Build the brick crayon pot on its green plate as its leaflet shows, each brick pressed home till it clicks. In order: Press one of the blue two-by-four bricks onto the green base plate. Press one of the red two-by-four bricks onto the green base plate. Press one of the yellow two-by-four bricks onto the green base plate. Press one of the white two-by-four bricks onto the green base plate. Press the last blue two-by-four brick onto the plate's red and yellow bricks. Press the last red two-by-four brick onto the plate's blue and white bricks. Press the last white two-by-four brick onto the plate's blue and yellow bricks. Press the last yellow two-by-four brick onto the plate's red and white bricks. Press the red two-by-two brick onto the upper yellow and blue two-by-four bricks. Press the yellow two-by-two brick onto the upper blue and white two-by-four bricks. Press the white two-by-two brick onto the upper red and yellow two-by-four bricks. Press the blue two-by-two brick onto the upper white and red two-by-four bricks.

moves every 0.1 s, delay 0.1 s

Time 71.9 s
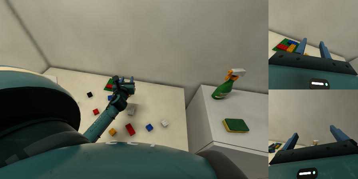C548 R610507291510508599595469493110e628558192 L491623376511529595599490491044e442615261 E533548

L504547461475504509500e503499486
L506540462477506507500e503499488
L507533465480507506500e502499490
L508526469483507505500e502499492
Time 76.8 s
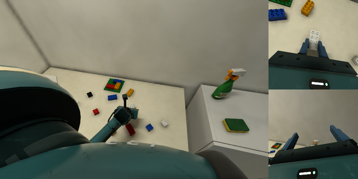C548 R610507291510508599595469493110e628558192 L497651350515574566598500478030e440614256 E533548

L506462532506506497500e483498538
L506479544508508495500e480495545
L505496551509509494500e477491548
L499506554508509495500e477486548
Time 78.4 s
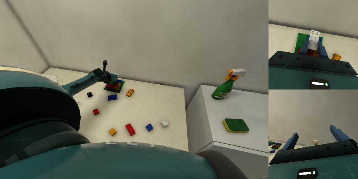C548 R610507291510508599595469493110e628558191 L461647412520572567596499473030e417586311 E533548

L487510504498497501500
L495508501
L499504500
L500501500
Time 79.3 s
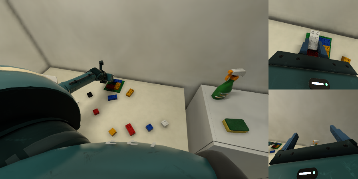C548 R610507291510508599595469493110e628558191 L456651413516574565597500476030e418586313 E533548

L500515500
L500516500e507502504
L500515500e505500505
L500511499
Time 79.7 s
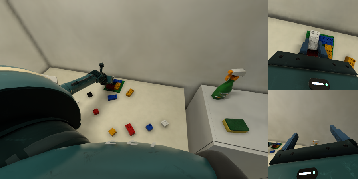C548 R610507291510508599595469493110e627558191 L456657413516575565597500475030e420587314 E533548

L501508498
L501506499
L501506500e503499503
L500510500499500500500e505497506
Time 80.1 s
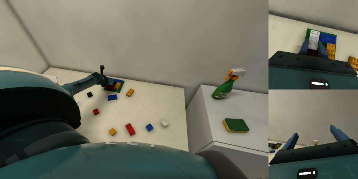C548 R610507291510508599595469493110e628558192 L456660413516575565597500475030e422587315 E533548

L499516499497500501500
L499521498495500502500
L499525498493500502500
L499524497492500502500e513498510
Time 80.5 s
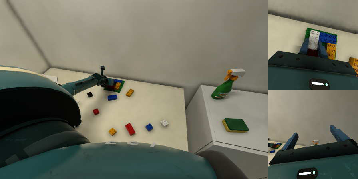C548 R610507291510507599595470493110e627558193 L456661415517575564597500475030e424586318 E533548

L498524495490500503500e512497510
L498524495490500504500e512499508
L498522495491499503500
L498514495494499502500
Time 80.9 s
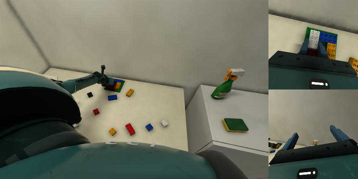C548 R610507291510507599595469493110e627558193 L456661416516578561597500475030e424584321 E533548

L498506496498499501500
L499505496
L499504496
hold
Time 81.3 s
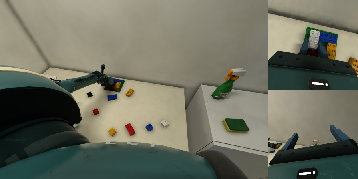C548 R610507291510508599595469493110e628558192 L456661414515578561597500476030e423583319 E533548

hold
L499503498499500501515
L499502498500500501514
L500501499500500500500
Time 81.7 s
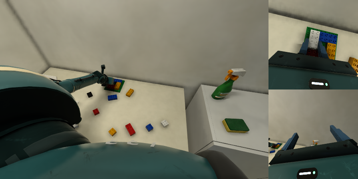C548 R610507291510508599595469493110e627558192 L456662413515578560597500476040e422583318 E533548

L500499500
hold
hold
hold
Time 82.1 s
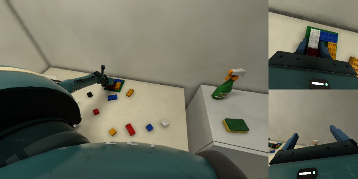C548 R610507291510508599595469493110e628558192 L456661413515578560597500476044e422583318 E533548

hold
L500493500
L500485500
L500481501
L500484500
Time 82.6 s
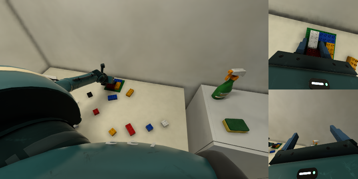C548 R610507291510508599595469493110e628558192 L456656413515578561597500476044e419581318 E533548

L500490500
hold
hold
hold
L501491500500500500540
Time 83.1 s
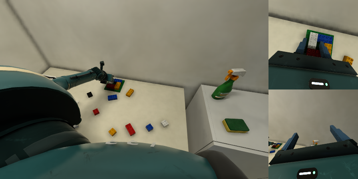C548 R610507291510508599595469493110e628558191 L456654413515578560597500476044e418580318 E533548

L501481498500500500540
L501470493501497500540
L503468485501494500540
L506476473502490500540
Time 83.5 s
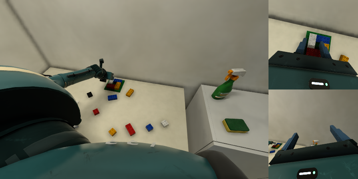C548 R610507291510508599595469493110e628558191 L456645411513578562598500479048e411575317 E533548

L507489463502486500535
L508498458503484499500
L508502458503483499500
L509507457503483500500e500519484
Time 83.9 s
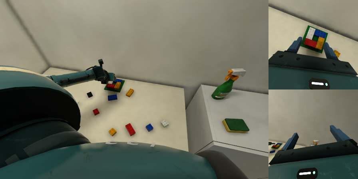C548 R610507291510508599595469493110e628558192 L459640396501575566600500498084e406575311 E533548

L508511459503484501500e505524484
L506518468502488501500
L504522480501492500500
L502522490
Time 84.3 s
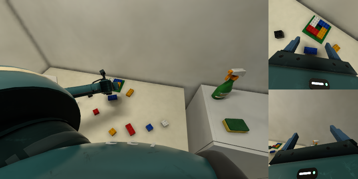C548 R610507291510508599595469493110e628558192 L462645381488572568598500518087e409584305 E533548

L501517496
L500510499
hold
hold
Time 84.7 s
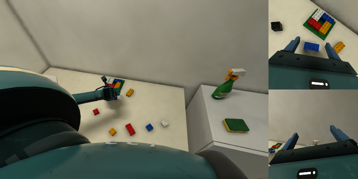C548 R610507291510508599595469493110e628558192 L462651380486572568598500520087e410587304 E533548

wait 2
L501507499
L502514498
L502521498
L501522499
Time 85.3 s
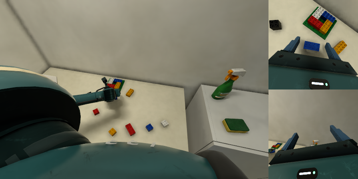C548 R610507291510508599595469493110e628558192 L463655379487572568598500520087e412589303 E533548

L500519500
L500512500
L500506500
hold
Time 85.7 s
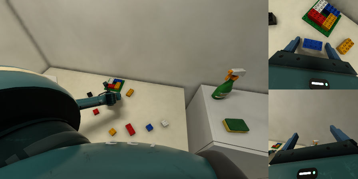C548 R610507291510508599595469493110e628558191 L463662379487572568598500520087e414592302 E533548

hold
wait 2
L500500500500500500460
L500500500500500500460
L500500500500500500460
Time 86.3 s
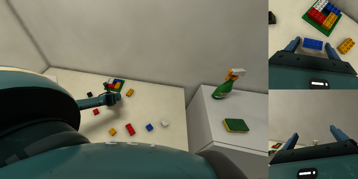C548 R610507291510508599595469493110e628558191 L463662379487572568598500520078e414592302 E533548

L500500500500500500460
L500500500500500500460
L500500500500500500490
L500500500500500500490
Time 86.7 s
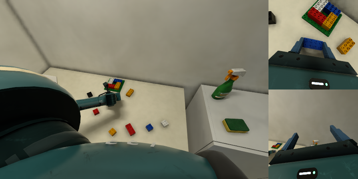C548 R610507291510508599595469493110e628558191 L463662379487572568598500520062e414592302 E533548

L500500500500500500490
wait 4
L500490500
L501479501500501500500
L506469506500505500500
L510466511500509500500
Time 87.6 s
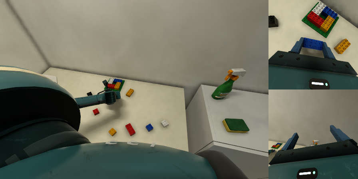C548 R610507291510508599595469493110e628558192 L464655380489572568599500517062e411588304 E533548

L513472519500514500500
L512483525500517500500
L507492532500519500500
L501496536500518500500
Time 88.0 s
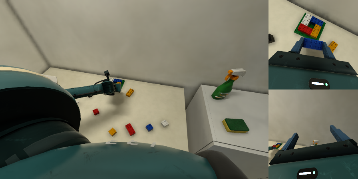C548 R610507291510508599595469493110e627558192 L468646390504573569600500494062e410581310 E533548

L495501536500515499500
L492506530500512499500
L493511519501508500500
L496513509
